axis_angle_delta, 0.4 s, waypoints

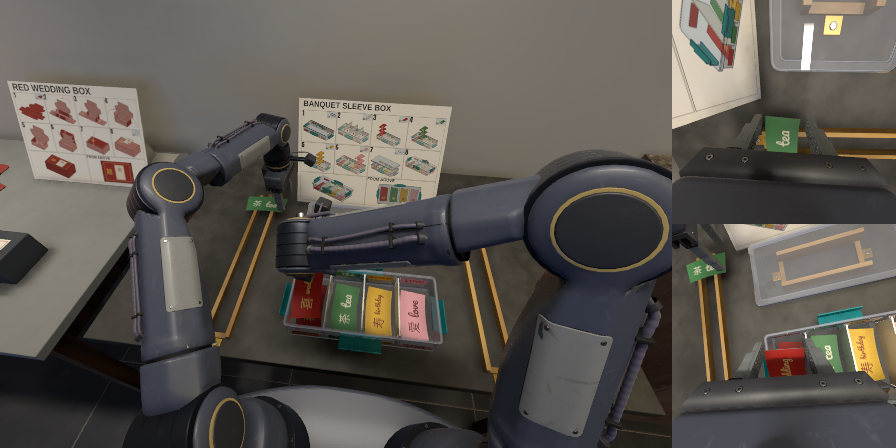R 392 106 127, 48 6 -88, -7 -99 -11, 58. L 646 243 54, 1 0 -100, -100 6 -1, 62. Base. Camera 51 12 655, 65 9 -76, 13 -99 0

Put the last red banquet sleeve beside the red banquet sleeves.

right position: 0.0 -0.1 -1.9; rotation: -0.10 0.22 0.97 0.2; gripper: 5.2
left position: 0.1 0.1 -0.9; rotation: -0.09 0.11 -0.99 0.5
base: 0.0 0.0 0.0
